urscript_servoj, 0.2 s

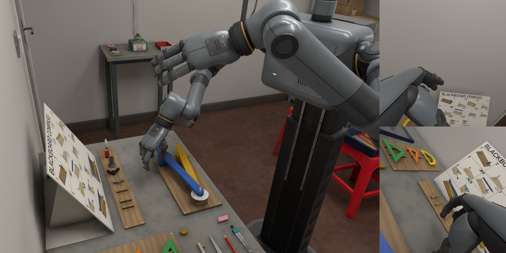R joints -1 52 -31 116 17 -55 39, 498 -261 93, -1 -5 -100, 99 15 -2, 47, tips 17 1 123, 27 85 120, 6 44 75, -13 40 67. L joints 63 46 -24 86 -97 67 -129, 612 0 558, -10 -76 -64, -99 12 2, 96, tips 17 13 122, 29 -106 124, 6 -107 125, -18 -107 121. Torso joints 753. Camera 1057 527 791, -59 -64 -49, -76 65 6
servoj([-0.0256, 0.8991, -0.5470, 2.0301, 0.2983, -0.9642, 0.6794]) # right
rq_move(131) # right
set_thumb([0.017, 0.001, 0.123]) # right
set_index([0.027, 0.085, 0.120]) # right
set_middle([0.006, 0.044, 0.075]) # right
set_ring([-0.013, 0.040, 0.067]) # right
servoj([1.0915, 0.7963, -0.4136, 1.5026, -1.6901, 1.1741, -2.2445]) # left
rq_move(0) # left
set_thumb([0.017, 0.013, 0.122]) # left
set_index([0.029, -0.106, 0.124]) # left
set_middle([0.006, -0.107, 0.125]) # left
set_ring([-0.018, -0.107, 0.121]) # left
set_torso([0.753])

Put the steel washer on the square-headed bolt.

servoj([0.1422, 0.9989, -0.5816, 1.8383, 0.6589, -0.7802, 0.3689]) # right
rq_move(177) # right
set_thumb([0.017, 0.015, 0.108]) # right
set_index([0.026, 0.074, 0.109]) # right
set_middle([0.006, 0.043, 0.076]) # right
servoj([1.0915, 0.7961, -0.4135, 1.5015, -1.6890, 1.1745, -2.2459]) # left
